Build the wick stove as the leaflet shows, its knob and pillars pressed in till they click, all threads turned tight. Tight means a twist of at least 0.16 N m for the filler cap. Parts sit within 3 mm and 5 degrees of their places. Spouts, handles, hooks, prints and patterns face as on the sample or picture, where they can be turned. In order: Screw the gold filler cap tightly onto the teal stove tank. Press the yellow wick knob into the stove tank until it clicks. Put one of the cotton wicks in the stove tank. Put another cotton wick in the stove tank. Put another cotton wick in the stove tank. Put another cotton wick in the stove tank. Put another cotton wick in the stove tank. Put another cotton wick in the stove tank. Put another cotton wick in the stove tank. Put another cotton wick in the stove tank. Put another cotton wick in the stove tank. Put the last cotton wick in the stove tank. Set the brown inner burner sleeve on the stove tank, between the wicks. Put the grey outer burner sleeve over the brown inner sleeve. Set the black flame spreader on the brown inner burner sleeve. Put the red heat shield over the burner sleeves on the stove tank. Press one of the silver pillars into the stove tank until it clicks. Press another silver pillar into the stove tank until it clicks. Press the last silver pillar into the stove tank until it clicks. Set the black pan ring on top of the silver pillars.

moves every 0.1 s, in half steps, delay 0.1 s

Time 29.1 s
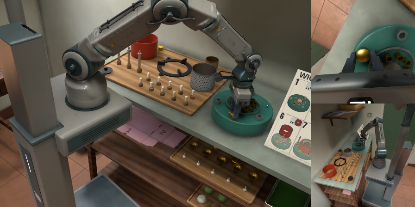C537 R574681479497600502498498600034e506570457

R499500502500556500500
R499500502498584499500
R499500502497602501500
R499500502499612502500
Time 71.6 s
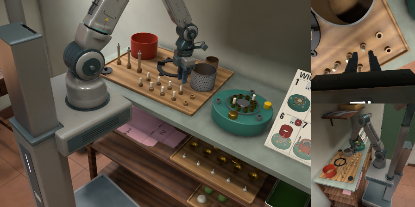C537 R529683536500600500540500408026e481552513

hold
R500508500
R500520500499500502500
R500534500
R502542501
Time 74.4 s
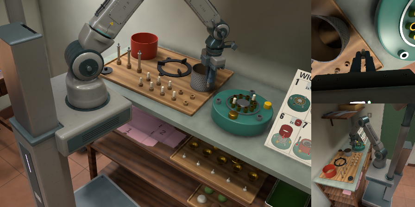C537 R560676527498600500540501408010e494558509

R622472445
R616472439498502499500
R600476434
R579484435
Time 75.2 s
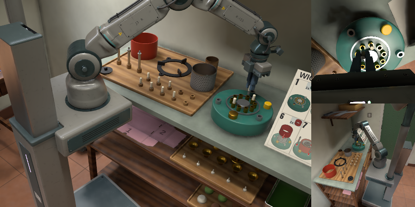C537 R594671507498600501540501408010e514575499

hold
hold
R499502502
R498506503
R498510503
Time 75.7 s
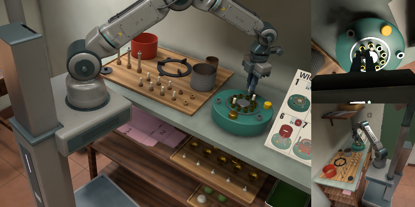C537 R594671507499600500540501408010e514576499

R498512503
R499512502
R499512502
R502512501
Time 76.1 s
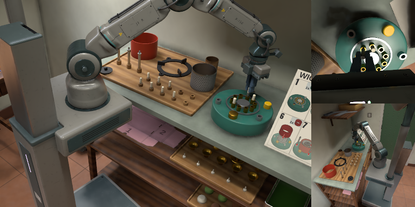C537 R594673507499600500540501408010e514577499

R502512501
R500514500
R500514500
R500516500
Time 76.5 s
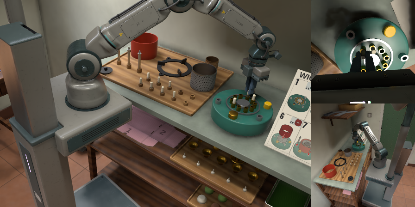C537 R594676507499600500540501408010e515578500

R500516500
R500516500
R499516502
R499514502
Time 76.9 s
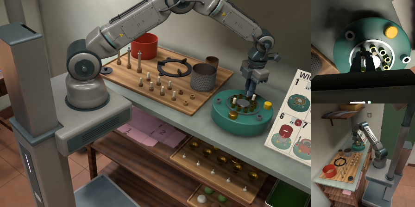C537 R594678507499600500540501408010e516578500

hold
hold
R500506500500500500507
R500502500
hold
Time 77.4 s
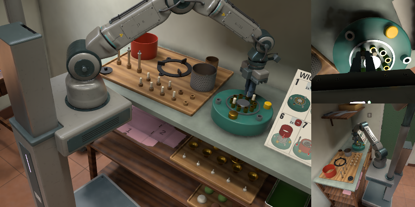C537 R594678507499600500540501408015e516579500

R500492500
R498472499
R496454500
R484458504500498500500
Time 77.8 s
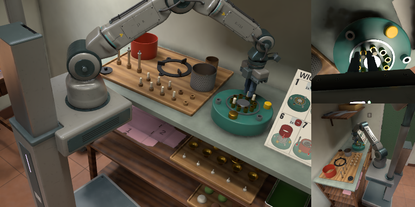C537 R594677507499600500540501408017e515578500

R464478509
R438494514500496500500
R414504518500494500500
R394510525500494500500
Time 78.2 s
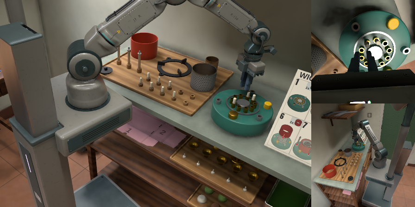C537 R587671509499600500541501409017e509570500

R387516528500494500509
R383518527500494500500
R381518526500494500500
R380518528500494500500
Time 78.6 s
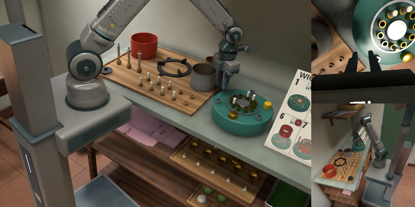C537 R564674514500600500545500411026e496558502

R383520527500492500500
R383520527499492502500
R388522526499494502500
R399522523500494500500
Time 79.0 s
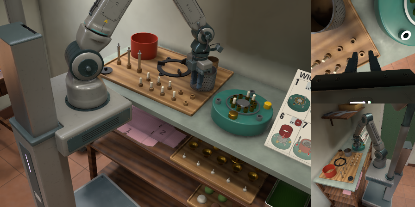C537 R540677520501600500550500413026e484550504

R419522519
R446520512502496501500
R470518507
R489512503
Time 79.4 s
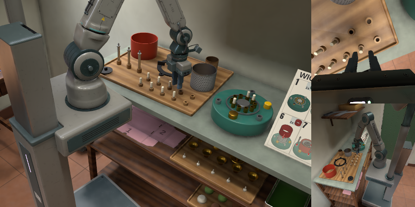C537 R522682523501600500552499415026e478547505

hold
hold
hold
R500508500499500502500
R500518500498500503500
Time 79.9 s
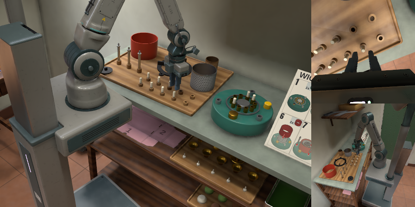C537 R521683524500600500553500415026e478548506

R502530501
R502538501499500502500
R502534501
R500524500
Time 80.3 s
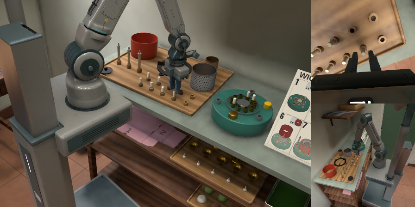C537 R521689524499600499553500415026e483551508

R500512500
hold
hold
R500500500500500500482
